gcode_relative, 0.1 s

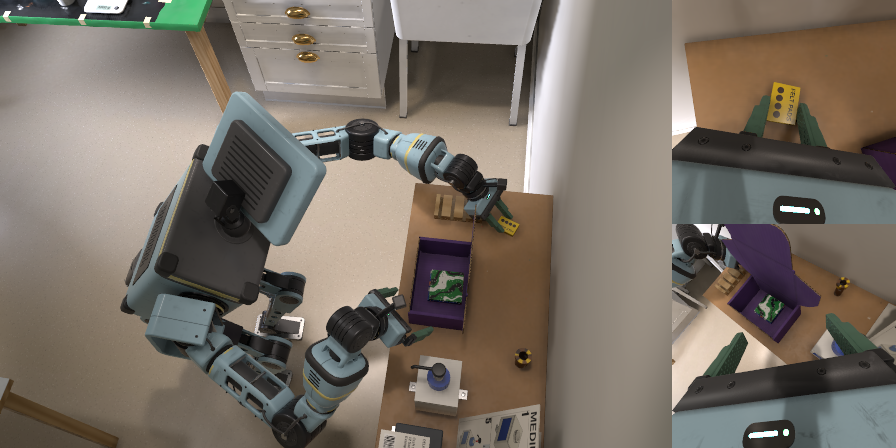R 596 -151 274, 48 52 -71, 74 -67 1, 110. L 796 238 22, 62 -25 -74, -41 -91 -3, 38. Base. Camera 703 -642 1615, -20 45 -87, 97 19 -13

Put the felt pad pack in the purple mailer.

T2 G91 G1 X-3.3 Y1.5 Z8.0 A0.0 B0.0 C0.0 S28.0
